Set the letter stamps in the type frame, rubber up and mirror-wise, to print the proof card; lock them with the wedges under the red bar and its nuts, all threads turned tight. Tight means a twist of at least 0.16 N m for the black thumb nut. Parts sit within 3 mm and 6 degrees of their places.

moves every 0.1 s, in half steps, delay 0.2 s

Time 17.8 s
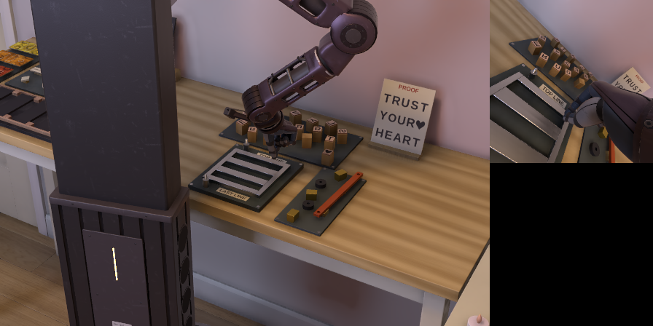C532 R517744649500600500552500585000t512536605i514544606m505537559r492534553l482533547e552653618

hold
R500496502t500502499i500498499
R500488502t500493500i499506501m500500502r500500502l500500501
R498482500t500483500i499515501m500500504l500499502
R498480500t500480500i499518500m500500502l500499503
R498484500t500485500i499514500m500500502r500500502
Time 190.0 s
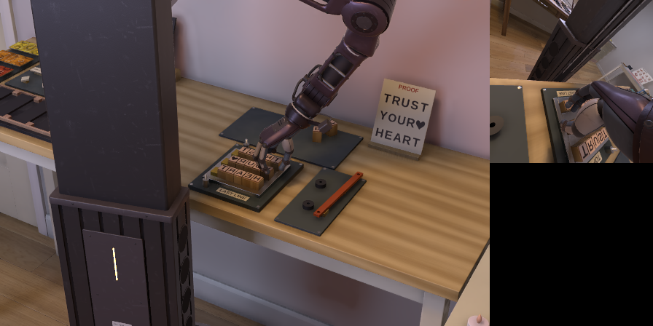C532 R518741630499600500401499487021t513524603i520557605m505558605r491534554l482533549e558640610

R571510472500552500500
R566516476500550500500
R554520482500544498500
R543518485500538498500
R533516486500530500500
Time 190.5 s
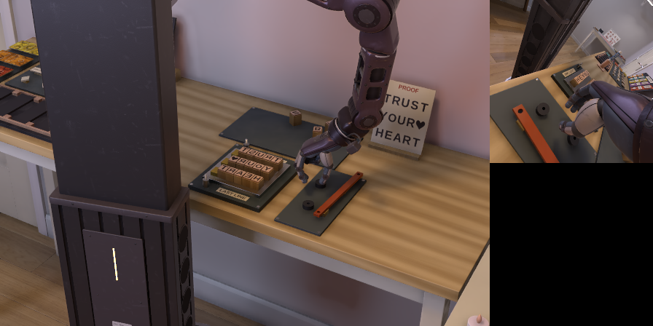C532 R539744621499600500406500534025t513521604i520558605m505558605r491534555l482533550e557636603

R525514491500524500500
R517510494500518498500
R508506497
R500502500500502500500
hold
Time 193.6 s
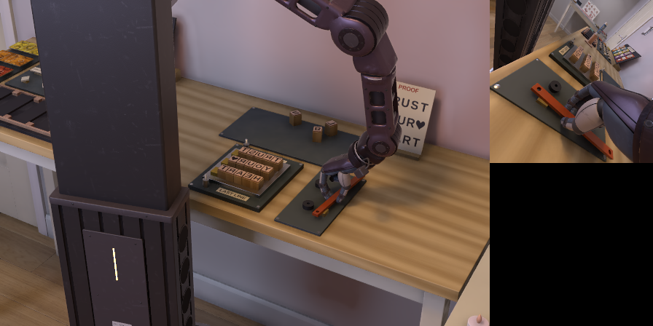C532 R548753618500600500419500558010t513528604i519551605m505550606r491534552l482533547e552646600

R498472502
R491454505
R479444510r500501498l500501498
R464448518500498500500
R451464526
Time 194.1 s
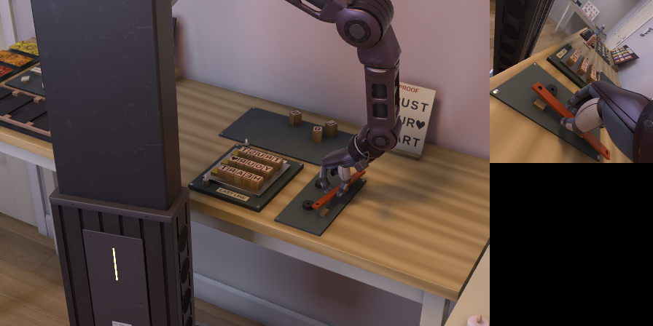C532 R548748618500600500419500558010t513527604i519550605m505550606r492534549l482533545e554640600

R439482531500496500500
R430494536
R426498539500496502500
R422498539500496502500
R422498539500496500500
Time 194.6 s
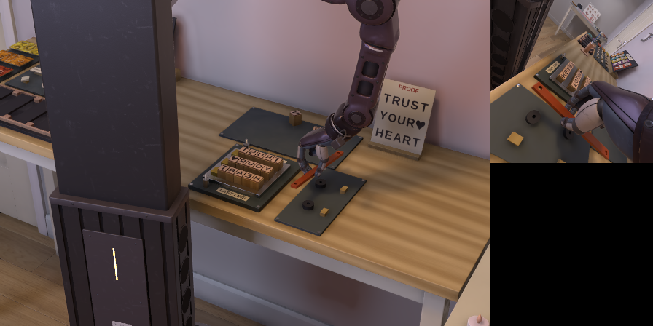C532 R535740625501600500417501556010t513527604i519550605m505550606r492535548l482534543e558631601

R424500539500496500500
R424500539500496500500i500494498r500501499l500501500
R424500539500496500500
R424498541
R424498541500496500500
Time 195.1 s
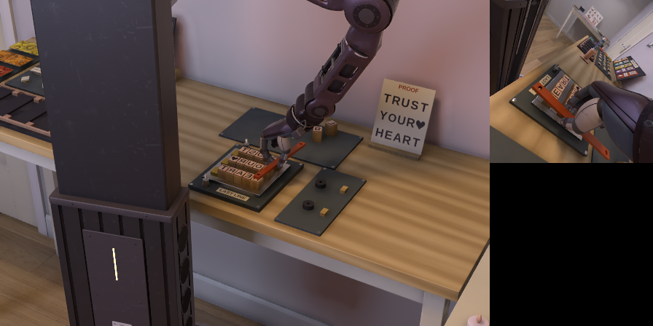C532 R515740634500600500415500553010t513527604i520550605m505550606r492535547l482534543e557637605

R426498539
R428500536500496500500
R435500529500496500500
R448502524500496500500
R466508516
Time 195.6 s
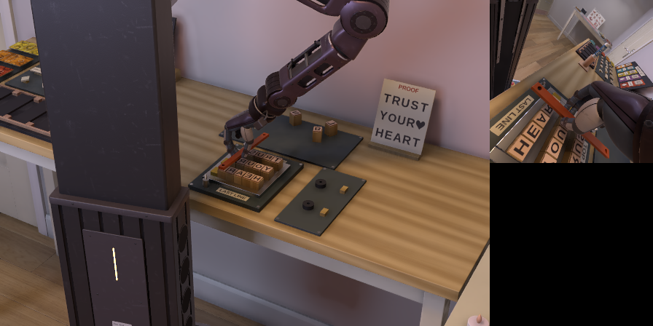C532 R495740645500600500414500551010t513527604i520550605m505550606r492536547l482535543e556646619

R479514510500498502500
R491510505
R496504502
hold
hold
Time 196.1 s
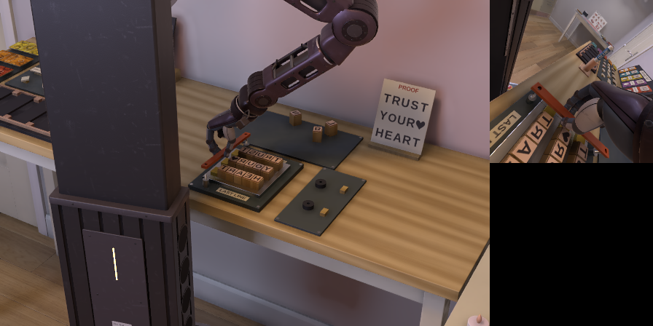C532 R487742649500600500413500548010t513527604i520550605m505550606r492536547l482535543e553652625

hold
R498504500504500498500
R498508498508502497500
R498510498510502497500
R500510498510502497500
R500508500
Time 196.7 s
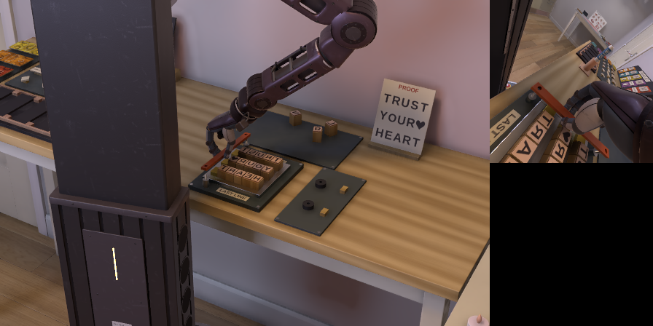C532 R487743649501600503413499549010t513527604i520550605m505550606r492536547l482535543e553653623

R498508502
R496506504
R496504504t501514496m499490495r500501500
R498502500
R502502498
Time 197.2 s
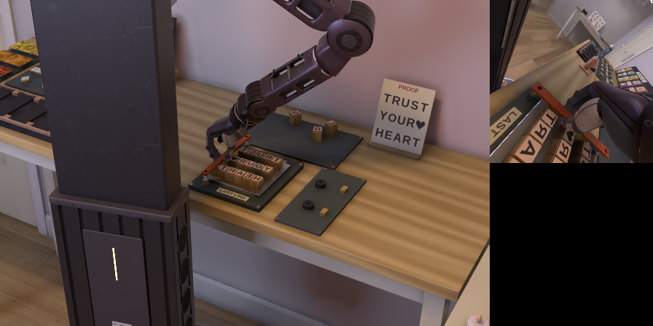C532 R487746649502600507413498550010t513527604i520550605m505550606r492536547l482535543e551655619

R500502498
hold
R494502501
R494502503
R498504502
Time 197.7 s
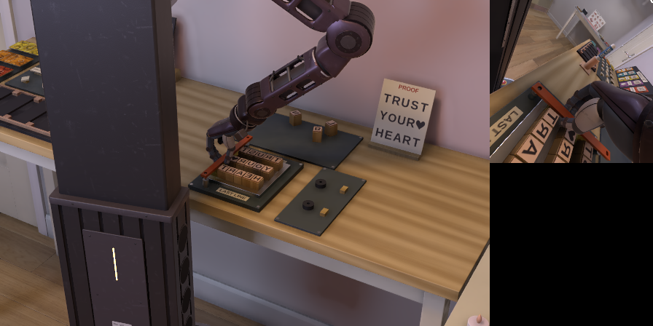C532 R487746648502600507413498550010t513527605i520550605m505549605r492536547l482535543e551655619

R500508502
R500510500
R498510500
hold
R498498500m500492496
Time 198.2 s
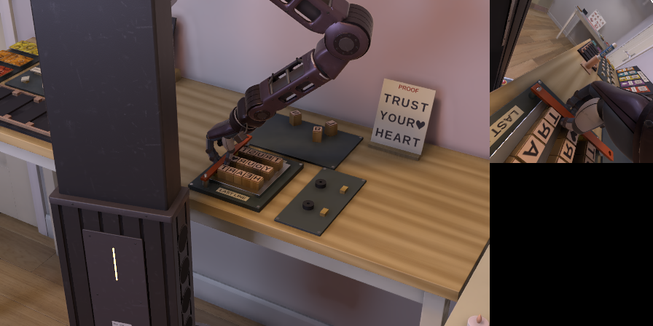C532 R487748648502600507413498550010t513527605i520550605m505549605r492536547l482535543e550657619

R500498500
R500500502
hold
hold
hold
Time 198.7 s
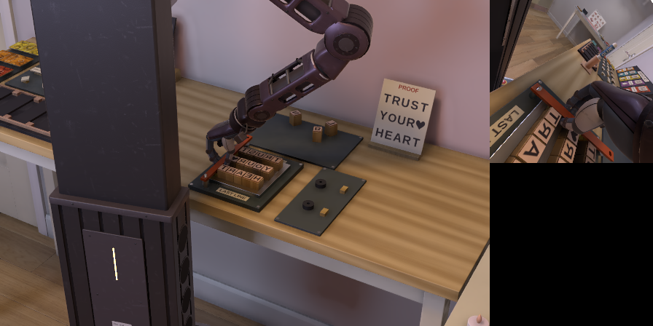C532 R487748648502600507413498550010t513526605i520550605m506548605r492536547l482535543e550657619

R498492502
R498484502
R498478502494500501500
R496476502488500501500
R496484504488500499500
R498494504490500499500
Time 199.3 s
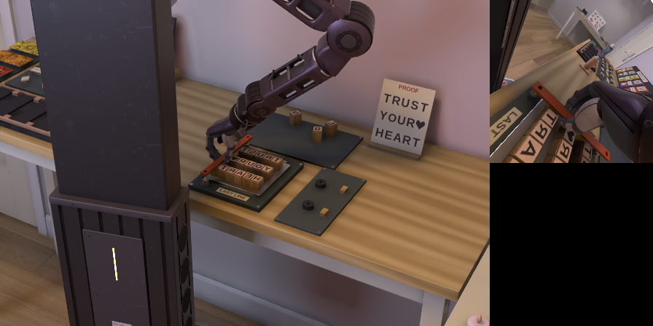C532 R487745648502600505413499550010t514526605i520550605m506548605r492536547l482535543e551655620

hold
hold
R498500500498500500500
hold
Rt500516495m499493497
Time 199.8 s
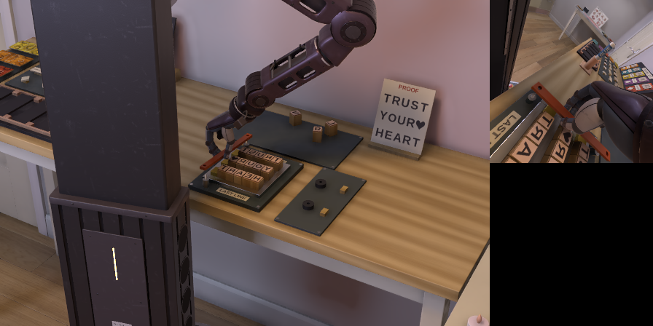C532 R487743649502600498413502550010t514526605i520550605m506548605r492536547l482535543e553653625

R498500500502498498500
R498502500504498498500
R496504498506496495500
R498506498506496495500
R498506498506496495500
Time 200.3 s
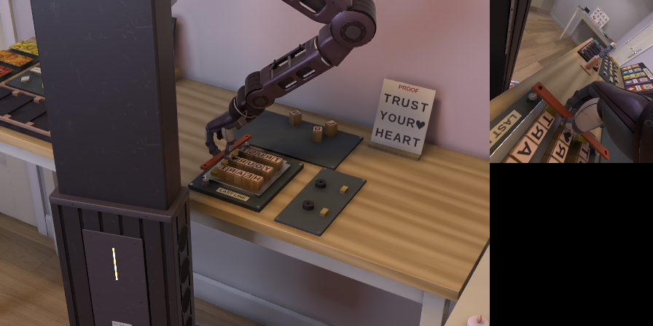C532 R487743649502600499413503549010t513527605i520550605m505549605r492536547l482535543e553653626

R498508500
R498508500502498498500
R498506502
R496504502
R498502502
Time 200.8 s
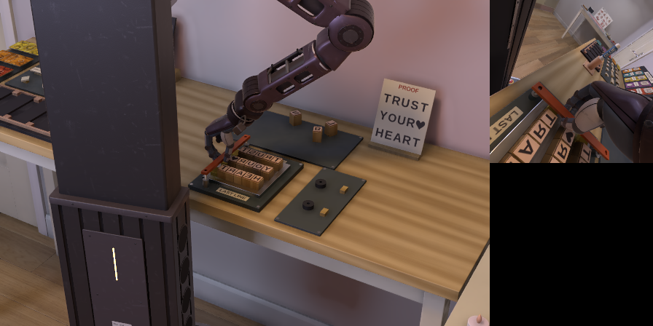C532 R486745648505600503412504546010t513527605i520550605m505549605r492536547l482535543e551655625

R502502500
R502502498
R498502498
R496502500
R494502503
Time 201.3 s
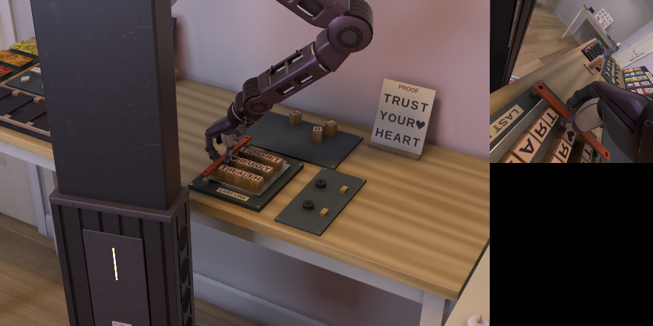C532 R487746648506600503411504546010t513527605i520550605m505549605r492536547l482535543e551655625

R496504502
R500506500
R500510500
R498510502
R498506502
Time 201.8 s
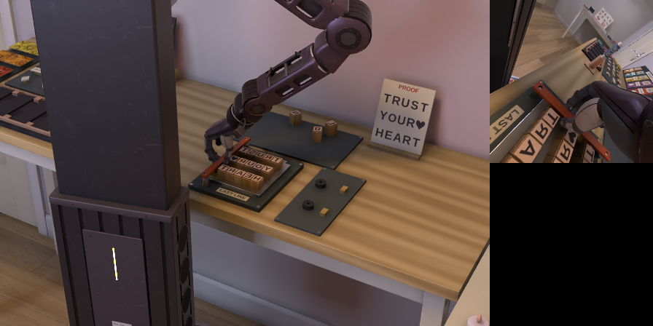C532 R486747648506600503411504546010t513527605i520550605m505549605r492536547l482535543e551656625

hold
hold
hold
hold
Rt500511496i499495498m500494497
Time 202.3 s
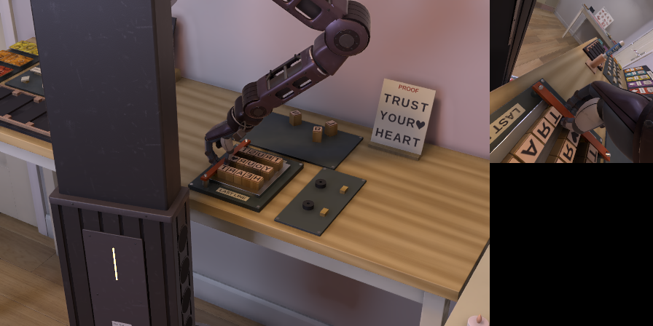C532 R486749648506600503411504546010t513527605i520550605m505549605r492536547l482535543e550657625

Rt500504499i499498499m500498499
Rt500499500i500501500m500501500
R498500500t500497500i500504500m500503500
Rt500495500i501505500m500505500
Rt500495499i500506500m500507499r500498502l501498502
Rt500497500i500503501m500505500r500499503l500499502
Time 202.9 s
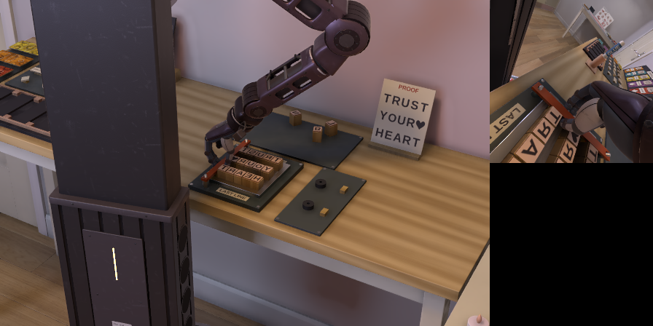C532 R486749648506600503411504546015t513524605i520552605m505551605r492536547l482535543e550657624

Rt500500499i499501500r500498506l500498504
R498498500t500501500
R498488500r500499502
R500478502t499494500i500507500m500506500r500500502l501500501
R506470501l501500501
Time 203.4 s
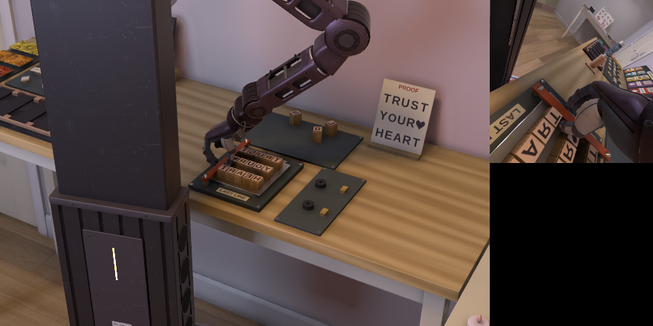C532 R486749648506600503411504546023t513522604i520556605m505557605r492534553l482533547e550657624

R516470496500498502500
R535480490498494502500r500500502l500500501
R557492486498490502500t500499500l500500502
R582500481498488502500
R600500477498486502500
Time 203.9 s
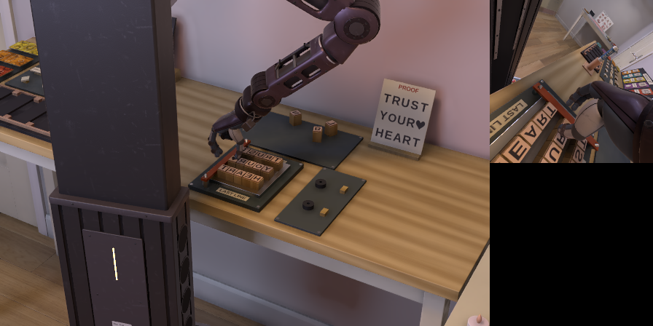C532 R492742647505600503410503544035t512516604i520563605m505563605r492534555l482533548e554650623

R611500471498484502500
R615500471498484502500
R615504471498486502500
R609510472496486502500
R594520475496486502500
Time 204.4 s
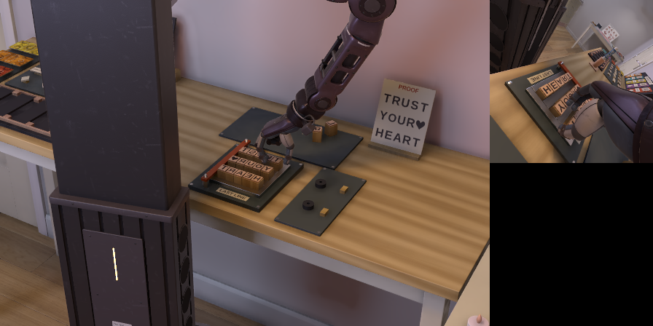C532 R520742640502600502405501531035t512515604i520563605m505563605r492534556l482533550e560637620

R578530481498486500500
R551528488498490500500
R531520492
R512510499
hold
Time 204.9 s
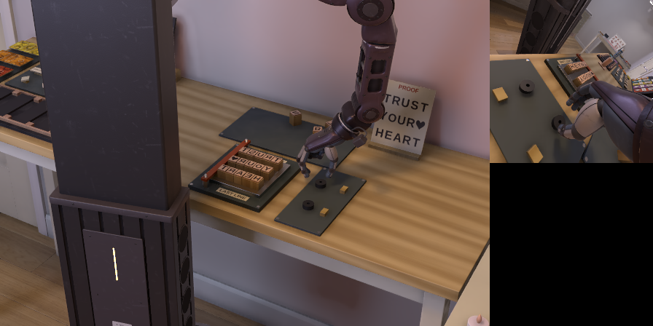C532 R542748634500600500402500520035t512515604i520563605m505563605r492534556l482533550e559639620

hold
hold
R498510500
R498520500t500505500i500495500m500495500
R498520500
R498516500t500505500m500495500
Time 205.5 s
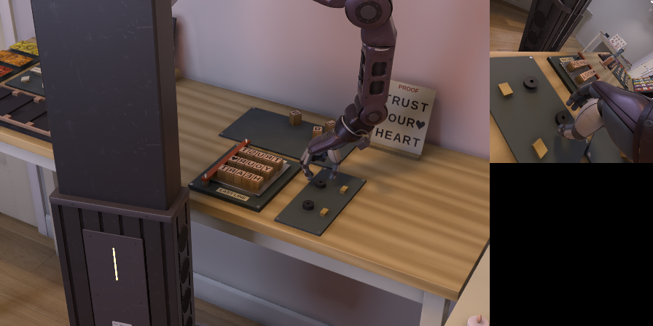C532 R543750634500600500402500520035t512515604i520563605m505563605r492534556l482533550e558642621

R498510500t500504500i500496500m500495500
Rt500504500i500496500m500495500
Rt500504500i500496500m500495500
Rt500499500i500496500m500499500
Ri500495500
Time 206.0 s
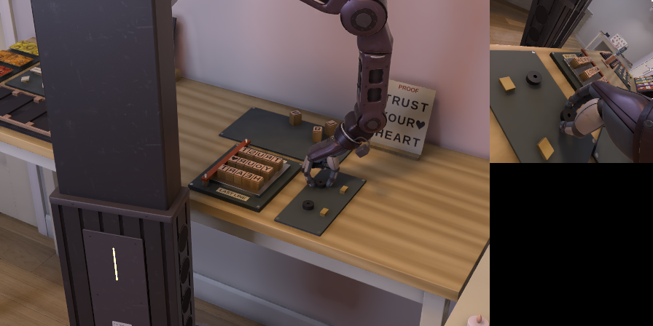C532 R543754634500600500402500520022t512522604i520556605m505556605r492534556l482533550e557645622

Rt500502499i500499500m500498499
Rt501509498i500499499m500496498r500500499l500500499
Rt501513497i499498499m500494498r500500497l500500498
R498496502t501510498m500496499l501500498
R498486502500498500500t501510498i499496499m500495498l501500498
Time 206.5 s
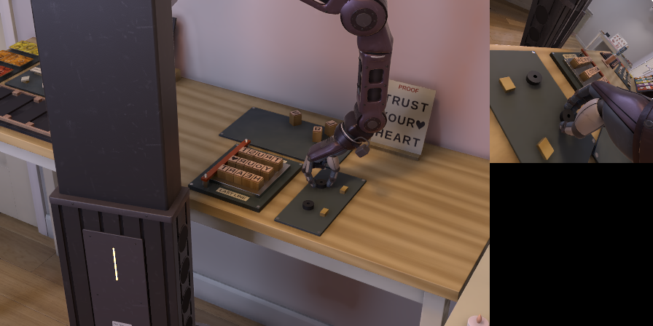C532 R543754634500600500402500520020t512521604i520554605m505554605r492534555l482533550e557645622

R494474505m500494498r500500498l501500498
R482458516500492500500r500500498
R465446530500486500500r500500498l500500498
R445454550500480500500i499495499r500500498l500500498
R427470567500474500500t500510498r500500498
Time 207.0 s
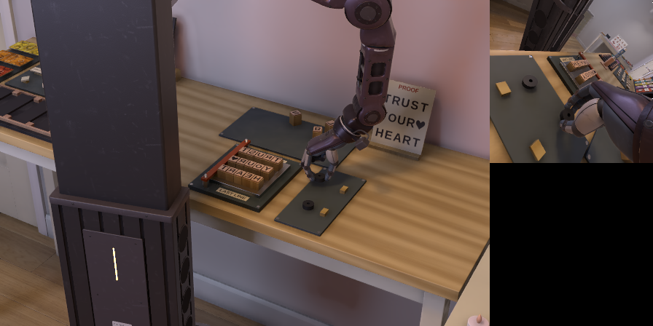C532 R541749635500600500402500518019t513523604i520554605m505554605r492534552l483533547e559640622

R412486578500470500500m500494498r500500498l500501498
R409496585498470500500t500511497r499501498e487518580
R405500587498470500500e478528587
R407500583500470500500t501512497l500501499e470530588
R418502572500472500500i499495498m500493497r500501499e465528580
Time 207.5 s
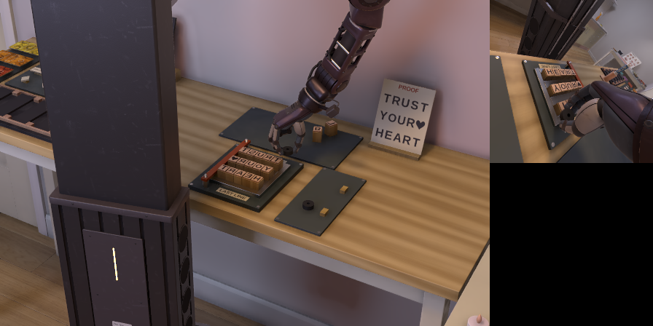C532 R522742653500600500400500494019t513523605i520554605m505554605r492534549l482534544e559637635

R430506560500474500500t501512497i499494498e462524573
R452506542500482500500t501513496r500501499e470516554
R471504525500490500500r500501499
R485502510
hold
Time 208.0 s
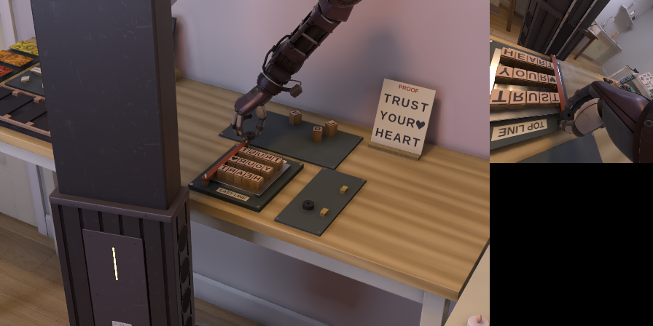C532 R503743671501600500405501470018t513523604i520554605m505554605r492535547l482535543e550644656

hold
hold
hold
R498500500
R500504500
R500506500
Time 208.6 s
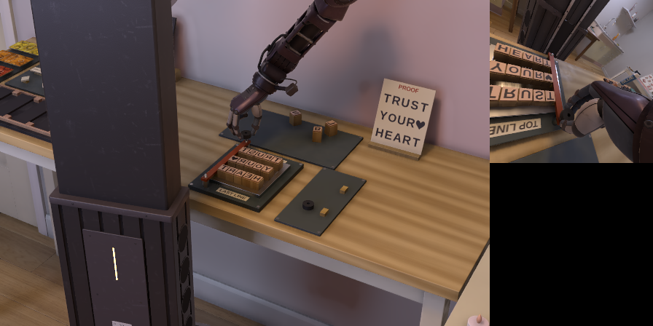C532 R501743672500600500405500469018t513523604i520554605m505554605r492536547l482535543e549645658

R500506500
R498506498
R498506498
R498504500
hold
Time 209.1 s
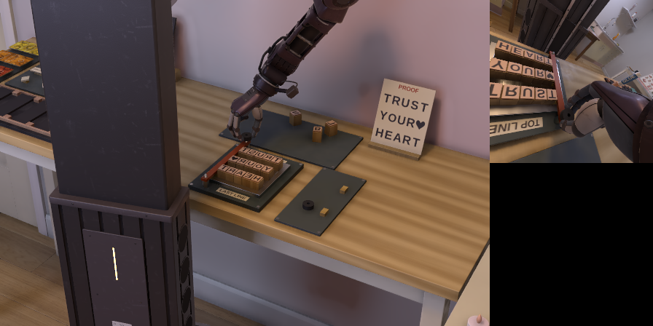C532 R501745672500600500405500469018t513523604i520554605m505554605r492536547l482535543e549646658

hold
R498500500500516500500
R498500500500534500500
R498500500500554500500
R498500500502570500500
R498500500502576500500
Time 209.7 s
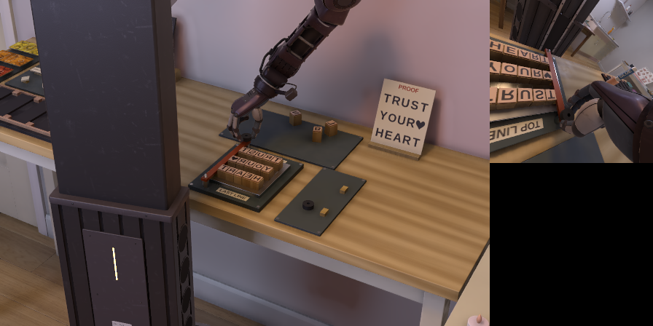C532 R501745672500600500402500480018t513523604i520554605m505554605r492536547l482535543e550646655

R498500498500574500500
R498500500500562500500
R498500500500546500500t500509498i500496499m500495498
R496498500500526500500t500503500i500499500m500498500
R494498503t500499500i500501500m500501500
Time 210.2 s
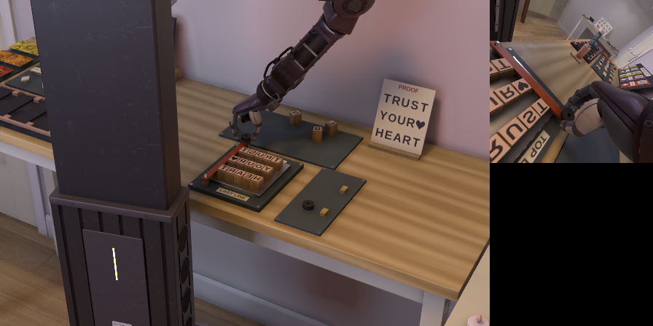C532 R501745672500600500409500542018t512523604i520554605m505554605r492536547l482535543e554646646

R492500503t501497500i499503500m500503500
R492500505t501496500i500506500m500505500
R491498505t501484499i500517500m500517500r500500503l500500502
R492498505t501475499i500522500m500523500r500499503l500499503
R492500503t501477499i500518500r500498506l500499505
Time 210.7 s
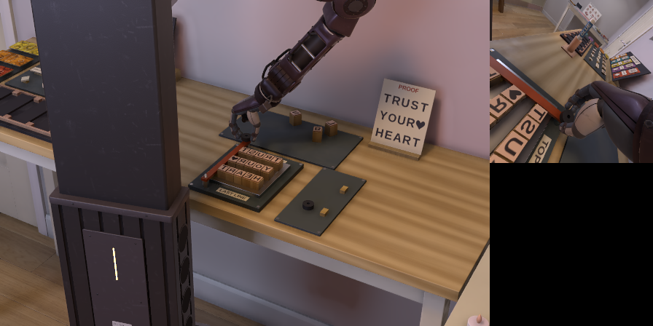C532 R500745673500600500415500552026t512518605i520557605m505557605r492536547l482535543e553646646

R492500503t500490500r500499504l500499504
R492500503t500501500r500500503
R492498503r500500502
R494498503l500500501
R494498503r500500502
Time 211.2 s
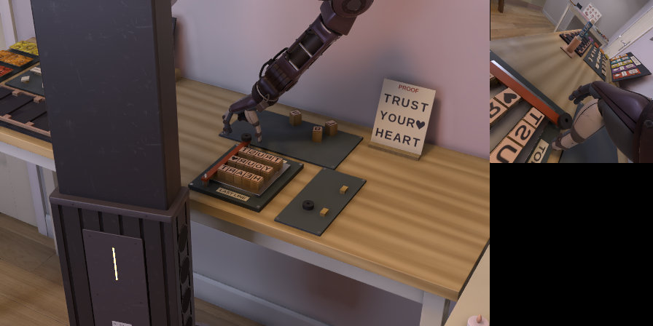C532 R499745674500600500415500552070t512496604i520579605m505579605r492534553l482533548e553646648

R492500503r500500501
R492500505l501500501
R492498505
R490498503
R480500500
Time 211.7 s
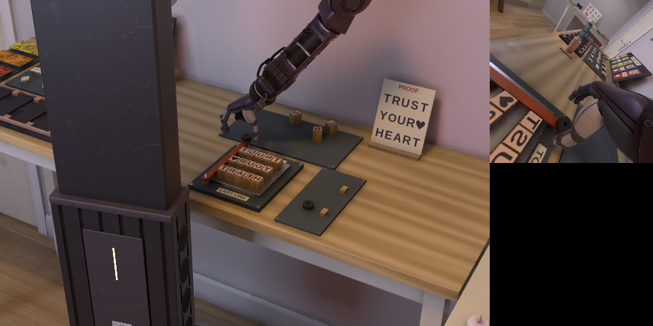C532 R498745674500600500415500552068t512499604i520579605m505580605r492534555l482533549e552646650

R472500497
R470500499
R470498503t501504501
R475498513t500506501
R480498520t499507501
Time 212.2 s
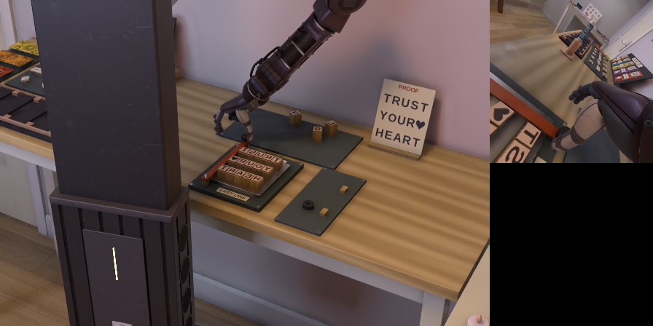C532 R493745674500600500415500552072t513495604i520579605m505580605r492534555l482533550e550647654

R491500525t497508501
R501500526t495506501
R511500523t493504500
R518500518t491500500
R521500510t493497499
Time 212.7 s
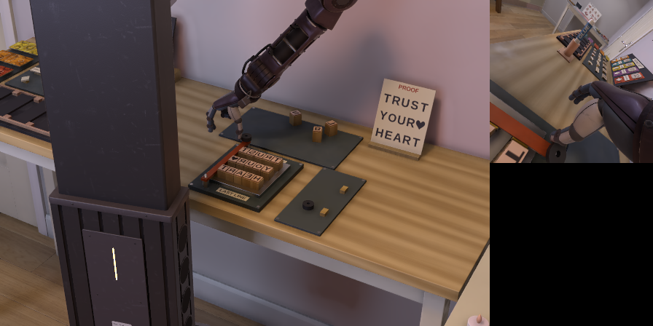C532 R489745678500600500415500553064t518503605i520579605m505580605r492534555l482533550e548647658

R524500499t494495499
R521500490t497492499
R514500482t499491499
R505502477t502491499
R497500474t504492499
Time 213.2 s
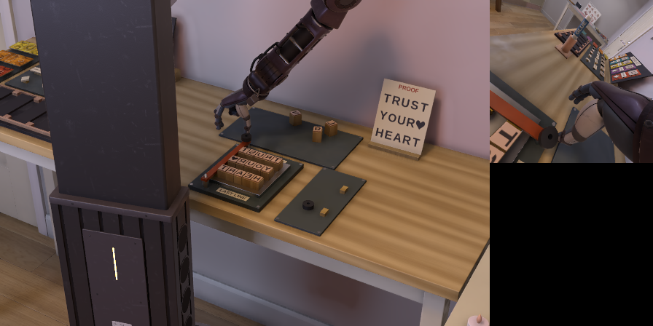C532 R494745680500600500415500552061t507505605i520579605m505580605r492534555l482533550e550646655

R487500477t507494500
R482500482t509497500
R475500489t510501501
R472498497t509504501e489502523
R475498511t506506501
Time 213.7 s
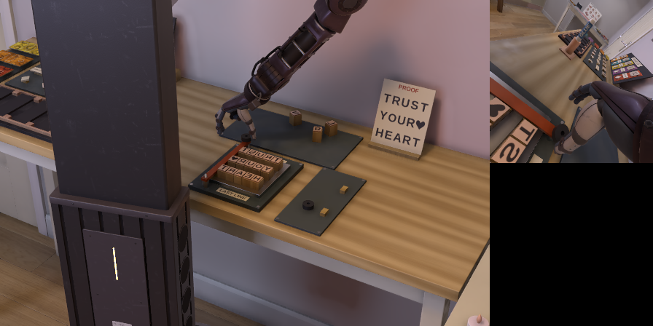C532 R494745675500600500415500552074t508493603i520579605m505580605r492534555l482533550e550647653

R482500520t502506501
R492500521t498505501
R500500522t496505501
R510500521t493504501
R516500520
